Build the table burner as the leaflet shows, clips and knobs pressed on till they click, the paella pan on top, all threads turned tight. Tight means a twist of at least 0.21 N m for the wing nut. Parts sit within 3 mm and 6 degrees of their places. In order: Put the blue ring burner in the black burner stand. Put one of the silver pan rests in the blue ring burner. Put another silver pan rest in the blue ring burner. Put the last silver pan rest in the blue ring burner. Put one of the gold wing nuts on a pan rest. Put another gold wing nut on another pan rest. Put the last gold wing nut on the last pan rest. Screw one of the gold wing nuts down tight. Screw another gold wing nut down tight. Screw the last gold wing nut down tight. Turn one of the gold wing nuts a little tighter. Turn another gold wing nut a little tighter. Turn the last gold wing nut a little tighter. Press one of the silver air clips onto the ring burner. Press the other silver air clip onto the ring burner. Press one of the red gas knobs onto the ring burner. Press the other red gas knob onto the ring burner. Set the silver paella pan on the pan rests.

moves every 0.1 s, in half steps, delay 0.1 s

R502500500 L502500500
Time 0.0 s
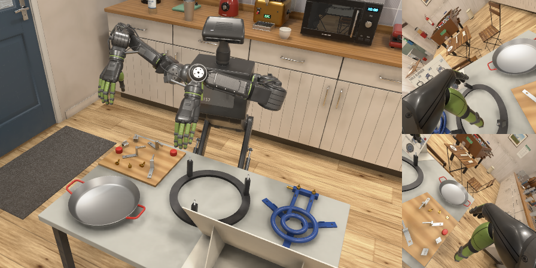C534 R417674574500600501473501404096t515488623i521606624m504606625r487607622l472604602e410642671 L489678512500600500526500597096t515512623i521394624m504394625r487393622l472396602e569653541

R502496500 L502496500
R502486500e500488500 L502488500e500488500
R502474502e500474500 L502474502e500474500
R502462502e500462500 L502462500e500462500
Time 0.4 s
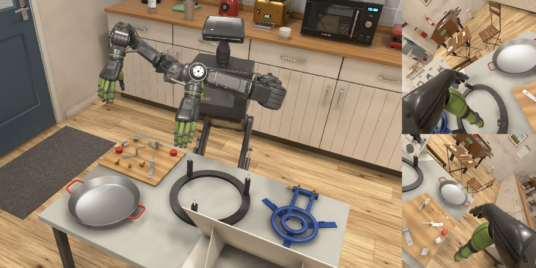C534 R417673574500600501473501404096t515488623i521606624m504606625r487607622l472604602e410641671 L489677512500600500526500597096t515512623i521394624m504394625r487393622l472396602e569652541

R502454500e502456500 L502454500e500456500
R502448500e502452500 L502448500e498452502
R502452500e502454500 L502452502e500454500
R502456500e500456500 L502456502e500456500
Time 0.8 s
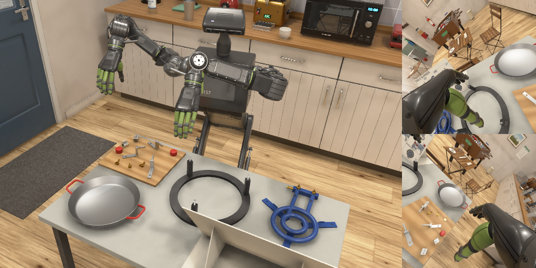C534 R417662574500600501473501404096t515488623i521606624m504606625r487607622l472604602e410632671 L489666512500600500526500597096t515512623i521394624m504394625r487393622l472396602e569642541

R502458500e500458500 L502458500e500458500
R502458502e500460500 L502458500e500458500
R502458502e500460500 L502458502e500458500
R502462500e500460500 L502462502e500460500
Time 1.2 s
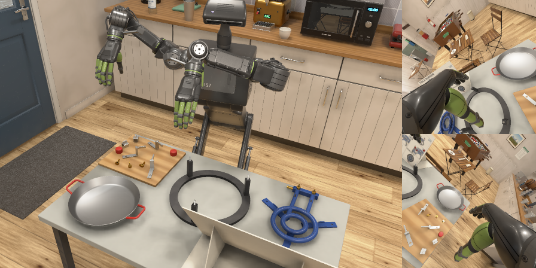C534 R417653574500600501473501404096t515488623i521606624m504606625r487607622l472604602e410623671 L489657512500600500526500597096t515512623i521394624m504394625r487393622l472396602e569633541

R502462500e500460500 L502462500e500462500
R502462502e500462500 L502464500e500462500
R502460502e500462500 L502460500e500460500
R502460502e500462500 L502460502e500460500
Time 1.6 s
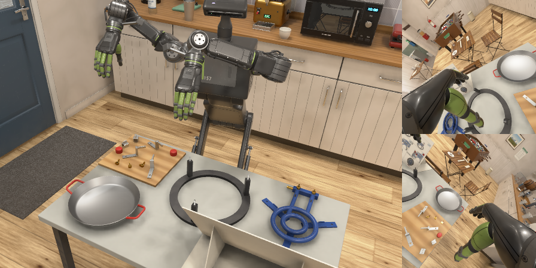C534 R417644574500600501473501404096t515488623i521606624m504606625r487607622l472604602e410614671 L489648512500600500526500597096t515512623i521394624m504394625r487393622l472396602e569624541

R502460500e500460500 L502462502e500462500
R502462500e500462500 L502464502e500462498
R502468500e498464500 L502468500e502466498
R502480502e496474501 L502478500e503474495
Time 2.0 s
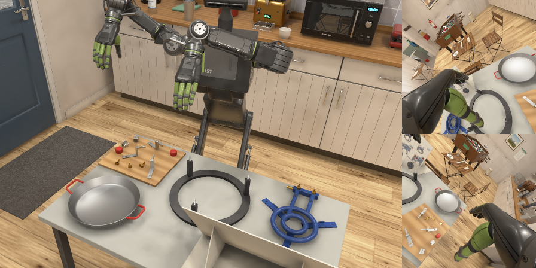C534 R417636574500600501473501404096t515488623i521606624m504606625r487607622l472604602e410605671 L489640512500600500526500597096t515512623i521394624m504394625r487393622l472396602e569616541

Le502488498
hold
hold
hold
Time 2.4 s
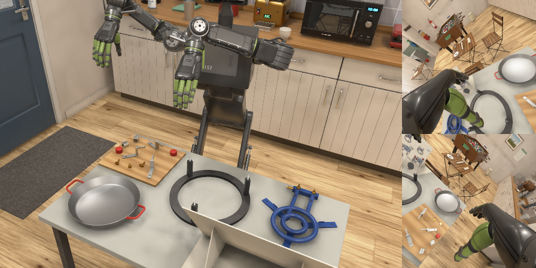C534 R417635574500600501473501404096t515488623i521606624m504606625r487607622l472604602e409602671 L489638512500600500526500597096t515512623i521394624m504394625r487393622l472396602e569613540

hold
B500501500
B503509497
B508522492
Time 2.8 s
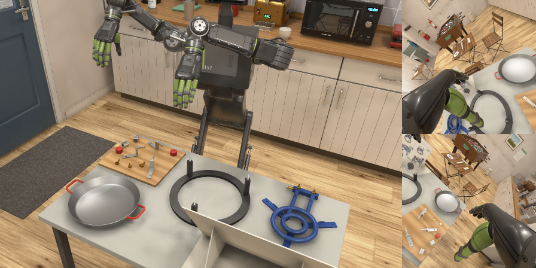C534 R417634574500600501473501404096t515488623i521606624m504606625r487607622l472604602e410602671 L489638512500600500526500597096t515512623i521394624m504394625r487393622l472396602e569613541

R510496496 B512535487
B516546484
B519553482
B520556481
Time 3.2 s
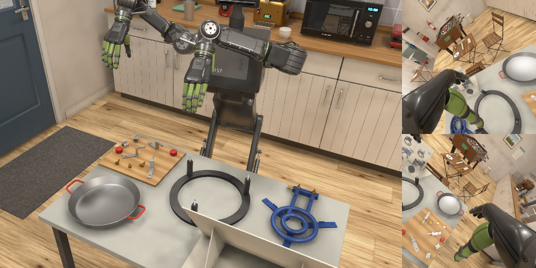C534 R429634569500600501469501405096t515488623i521606624m504606625r487607622l472604602e423602667 L499638504500600500530500595096t515512623i521394624m504394625r487393622l472396602e578613531

B519553481
B517547483
B513538486
B508526491
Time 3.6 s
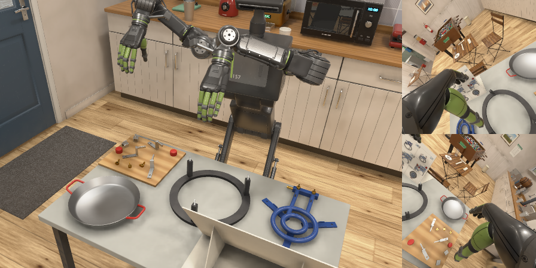C534 R444634560500600501464501407096t515488623i521606624m504606625r487607622l472604602e444602658 L511638492500600500535500594096t515512623i521394624m504394625r487393622l472396602e591613514

B504512496
hold
hold
hold
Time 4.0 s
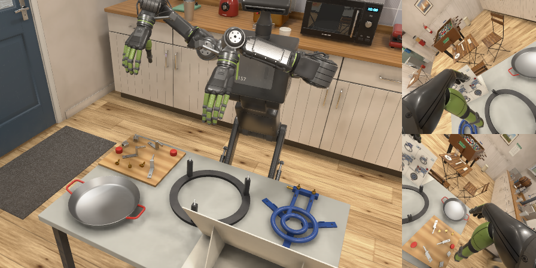C534 R448634559500600501463501407096t515488623i521606624m504606625r487607622l472604602e450602656 L513638489500600500536500593096t515512623i521394624m504394625r487393622l472396602e595613509

hold
hold
hold
hold
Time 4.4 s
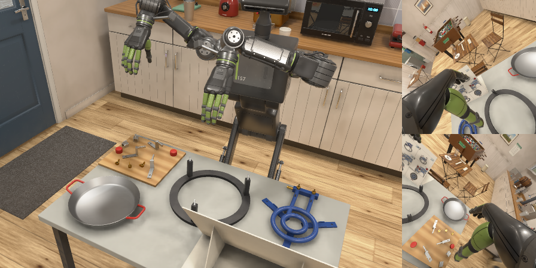C534 R447634559500600501463501407096t515488623i521606624m504606625r487607622l472604602e450602656 L513638489500600500536500593096t515512623i521394624m504394625r487393622l472396602e595613509

E499500
E484498
E459494
E435490
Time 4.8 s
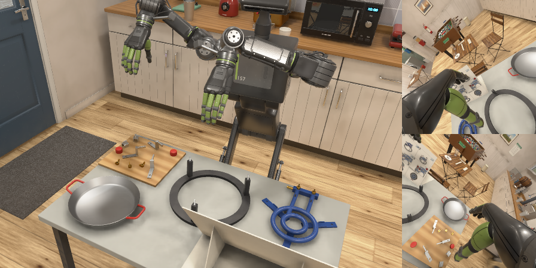C534 R447634559500600501463501407096t515488623i521606624m504606625r487607622l472604602e450602656 L512638489500600500536500593096t515512623i521394624m504394625r487393622l472396602e595613509

E430489
E447492
hold
hold
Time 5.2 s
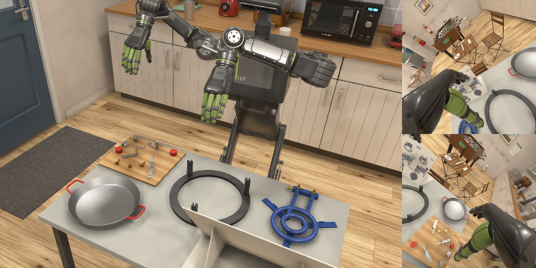C534 R447634559500600501463501407096t515488623i521606624m504606625r487607622l472604602e450602656 L512638489500600500536500593096t515512623i521394624m504394625r487393622l472396602e595613509

hold
hold
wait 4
Li501500500m501500500r500516501l500505502
Li502500500r500543492l502529507
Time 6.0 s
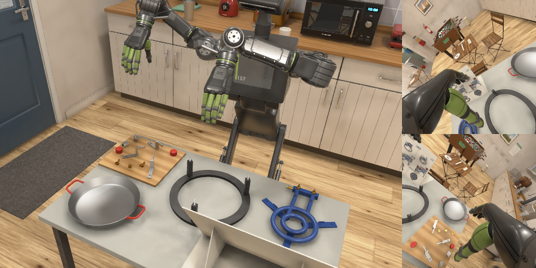C534 R447634559500600501463501407096t515488623i521606624m504606625r487607622l472604602e450602656 L512638489500600500536500593096t515512623i521394624m504394625r487393622l472396602e595613509

Lm502500500r502563465l506558492
Li502500500r503550448l507559464
Lr503524456l505535455
Ll501509468
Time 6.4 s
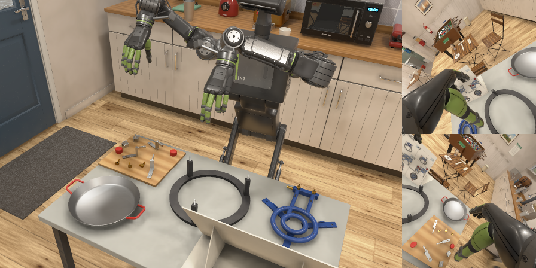C534 R447634559500600501463501407096t515488623i521606624m504606625r487607622l472604602e450602656 L512638489500600500536500593096t515512623i523395624m506394625r489456591l477452596e595613509

Ll500499486
Lr500499496l501500494
Ri499500500m500496500
Ri497500500m500476497r500484501l500495502 Ll500500498
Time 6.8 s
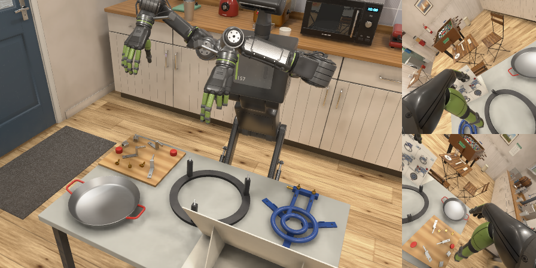C534 R447634559500600501463501407096t515488623i521606624m504606625r487607622l472604602e450602656 L512638489500600500536500593096t515512623i524395624m506394625r491460568l479461562e595613509

Ri496500500m501449480r500456492l502471507
Ri495500500m502444456r502437465l506442492
Rm502464456r503451448l507441464
Rm501486472r502477456l505465455
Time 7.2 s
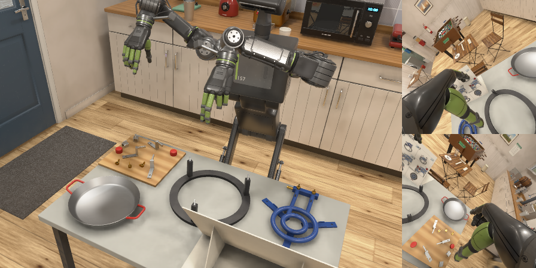C534 R447634559500600501463501407078t515488623i517605624m505557606r488563613l473574609e450602656 L512638489500600500536500593096t515512623i524395624m506394625r490460566l479461560e595613509

Rl501491468
Rm500499495r500500495l500501486
Rr500500498
Rr500500498l501500496
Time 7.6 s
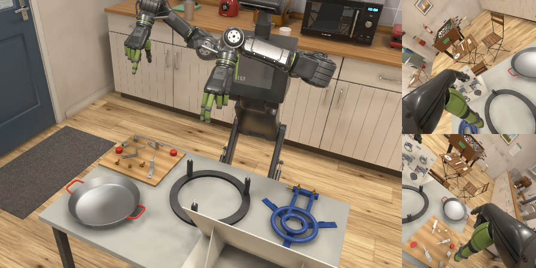C534 R447634559500600501463501407072t515488623i515605624m506543578r490540570l478539565e450602656 L512638489500600500536500593096t515512623i524395624m506394625r490460566l479461560e595613509

hold
Rr500500498
hold
Rr500501499
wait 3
L501502504502500503500
L497504509507500507500
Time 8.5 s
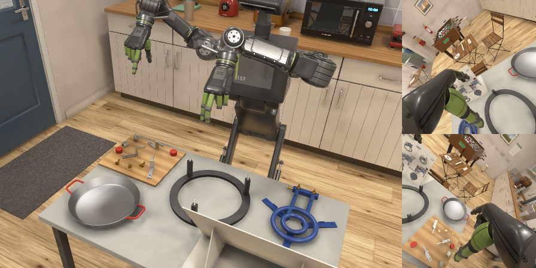C534 R447634559500600501463501407072t515488623i515605624m506544575r490540566l479539560e450602656 L512638489500600500536500593096t515512623i524395624m506394625r490460566l479461560e595613509

L491508515512502511500e508502497
L486510523517502515500e512502497
L482512531523500521500e516506495
L477512539530500528500e519510492
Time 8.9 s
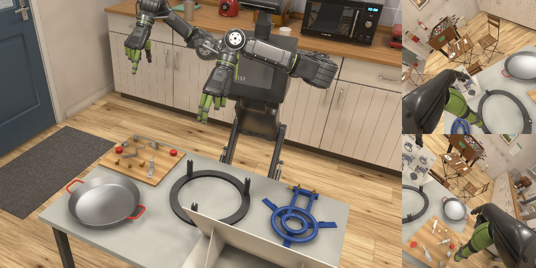C534 R447634559500600501463501407072t515488623i515605624m506544575r490540566l479539560e450602656 L510640493493599508537495593096t515512623i524395624m506394625r490460566l479461560e596613509

L476508547537498531500e523512492
L474502555545498533500e523514492
L476494561553494537500e529514490
L476484566561490539500e534518490
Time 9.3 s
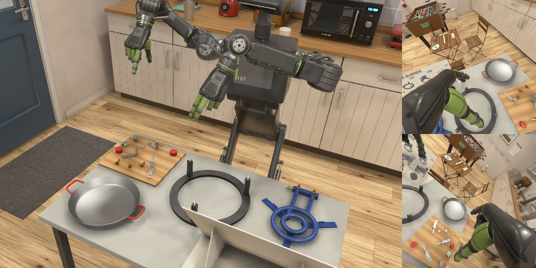C534 R447634559500600501463501407072t515488623i515605624m506544575r490540566l479539560e450602656 L503641504471590534539479590096t515512623i524395624m506394625r490460566l479461560e600616507

L480472568570488541500e534520490
L483458566578484540500e535518491
L491444559587480539500e539522491
L497430547595478536500e541524493
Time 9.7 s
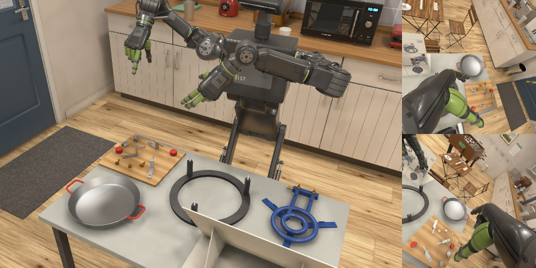C534 R447634559500600501463501407072t515488623i515605624m506544575r490540566l479539560e450602656 L497634519445551566542448575096t515512623i524395624m506394625r490460566l479461560e608619505

L504420528603476533500e546526494
L512416507611472530500e544528495
L518416484617470526500e546528497
L528424458622470523500e549528499
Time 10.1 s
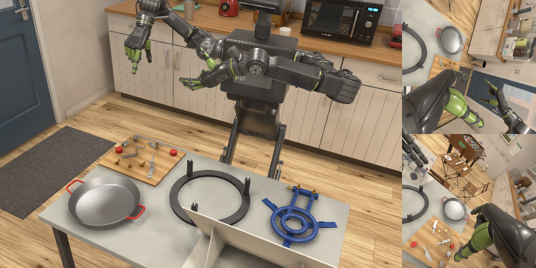C534 R447634559500600501463501407072t515488623i515605624m506544575r490540566l479539560e450602656 L496615526427482567549418531096t515512623i524395624m506394625r490460566l479461560e617624504

L536436434627470519500e550530500
L541458413632468519500e550528503
L548484397632466516500
L555516387633466513500
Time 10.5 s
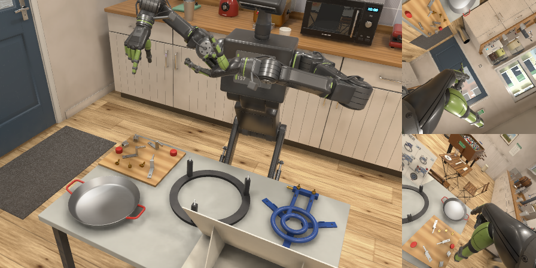C534 R447634559500600501463501407072t515488623i515605624m506544575r490540566l479539560e450602656 L501600514424437515559423474096t515512623i524395624m506394625r490460566l479461560e627629504

L563546387633466513500
L570572395630464513500
L580584403626458513500
L597578408619454518500
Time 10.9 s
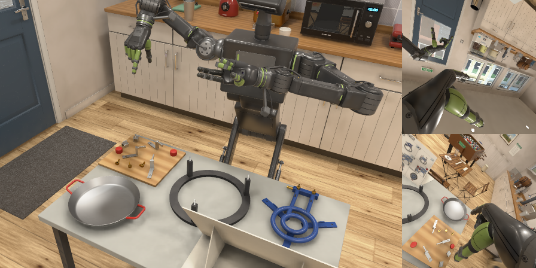C534 R447634559500600501463501407072t515488623i515605624m506544575r490540566l479539560e450602656 L514606487436456437576478439096t515512623i524395624m506394625r490460566l479461560e638634506

L614566416611450523500
L623560429605448525500e553520523
L622560453596448523500e549516523
L618564476591450522500e545512525
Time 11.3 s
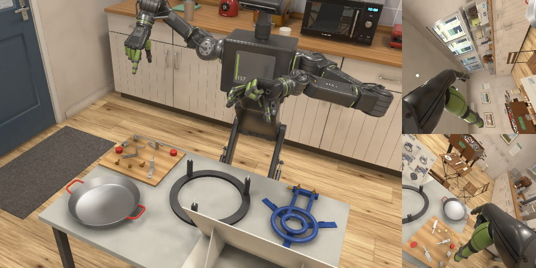C534 R447634559500600501463501407072t515488623i515605624m506544575r490540566l479539560e450602656 L540626465470529409591538482096t515512623i524395624m506394625r490460566l479461560e649638511

L615564494584450519500e544510526
L610564507576452515500e545508528
L605560518570454512500e540506529
L599552526563456509500e537506528
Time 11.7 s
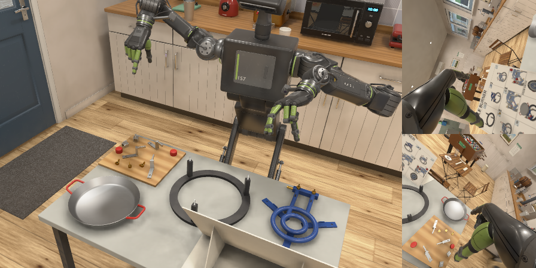C534 R447634559500600501463501407072t515488623i515605624m506544575r490540566l479539560e450602656 L562640463489573433582545535096t515512623i524395624m506394625r490460566l479461560e659641517

L588544533555460507500e532506527
L576536536548466504500e528504525
L565528537542470501500e523500521
L553522534536474500500e518500517
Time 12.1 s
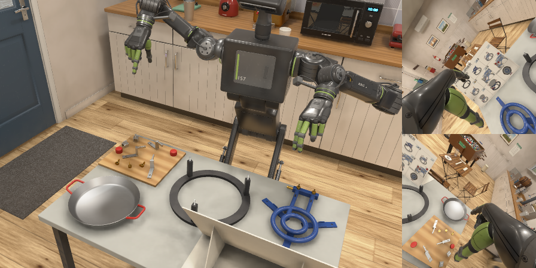C534 R447634559500600501463501407072t515488623i515605624m506544575r490540566l479539560e450602656 L583652470497595470562525574096t515512623i524395624m506394625r490460566l479461560e667642523

L544516531529478500500e514498515
L535510525521484499500e513498513
L525508520513490498500e508502509
L512504511509494499500
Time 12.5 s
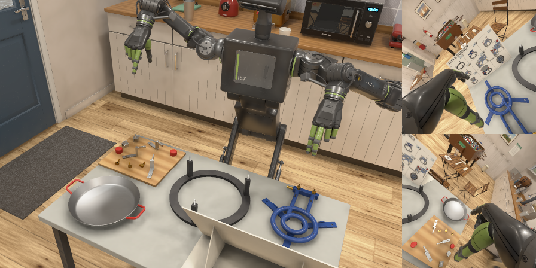C534 R447634559500600501463501407072t515488623i515605624m506544575r490540566l479539560e450602656 L594657478499600494547505588096t515512623i524395624m506394625r490460566l479461560e671642527

L505502504
hold
hold
hold
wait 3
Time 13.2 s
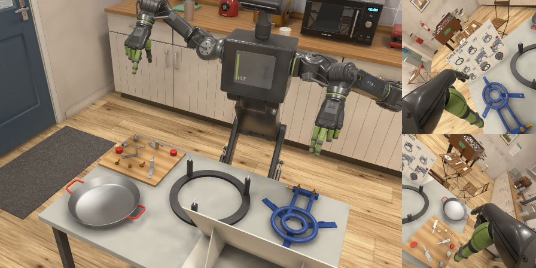C534 R447634559500600501463501407072t515488623i515605624m506544575r490540566l479539560e450602656 L596658480500600500544500590096t515512623i524395624m506394625r490460566l479461560e672642527

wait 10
R498502501t500501501i500498501 L501502502t500499500i500501500m500501500
R495514503500498500500t500512502i500483502 L501512502t500488501i500515501m500512500
R487530506t500512501 L503528501
R472558511500496500500t500514501i500487500 L502554499t500486501i500512500m500512500
R462584515500492500500t500508500i500492499e477574520 L501580502t500495500m500505500
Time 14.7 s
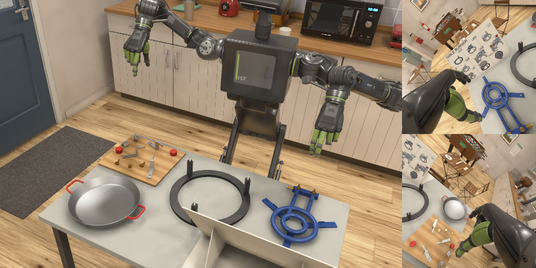C534 R446637560500600501463501407058t515495624i515591626m506544575r490540566l479539560e449605657 L597661480500600500544500590083t515503624i524407626m506403625r490460566l479461560e673643528

R458602516500490500500i500496500e495550529 L501598502t500496500m500505500
R456606517500490500500t500502498i500496500e511518531 L501604502t500492500i500504500r500500499l500500499
R453612519500490500500t500498499i500497500e513506527 L504612502t500498500i500500501r499500500l501500500
R449620521498490501500t500511500i501485499m500500498r500500498l500500499 L504620502
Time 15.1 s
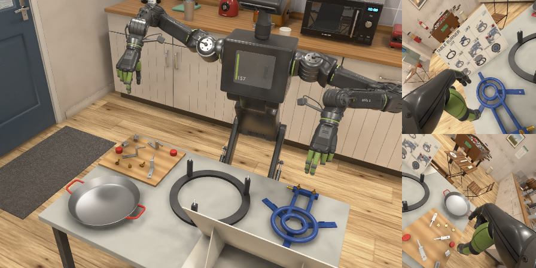C534 R436661563501600501471501404045t515504624i515584625m506544575r490540566l479539560e447616662 L597683480500600500544500590068t515494624i524412625m506410625r490460566l479461559e676646533

R447624521499490503500t500505500i499500500m500500499r500500499l500501500 L503624501t500503500i500498500
R448626519501490502500i500503500l500501500 L503624501
R453618519500490500500t500501500m500500501r500500501l500500501 L503614501
R458606516500492500500t499500500i500503500 L503600501
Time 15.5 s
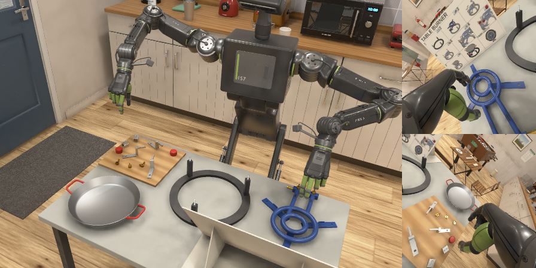C534 R425687568500600501479501402038t515510624i515582625m506544574r490540565l479540560e447619663 L597710480500600500544500590070t515495624i524411625m506410625r490460566l479461560e677652535

R470580512500494500500t500501500 L503572501
R484554508 L501546502
R493526504 L500524500
R498510501
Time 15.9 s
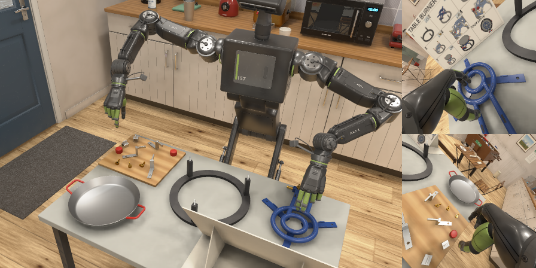C534 R419703571501600501483501402038t515511624i515583625m506544574r490540566l479539560e444624660 L597724480500600500544500590070t515496624i524411625m506410625r490460566l479461560e675658535

hold
L501500502
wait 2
L493524497498500501500
L488546496e486520490
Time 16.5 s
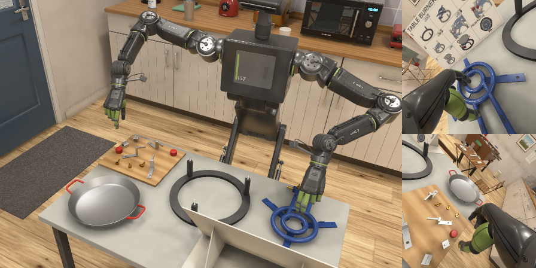C534 R419703571500600501482501402038t515511624i515583625m506544574r490540566l479539560e443624659 L597724480500600500544500590070t515496624i524411625m506410625r490460566l479461560e675658535

L488552496498500501500
L492544495t500499500
L497538499t500492500i500504500m500504500r500500499l500500499
L498526501t500499500i500501500m500501500r501500500l499500500
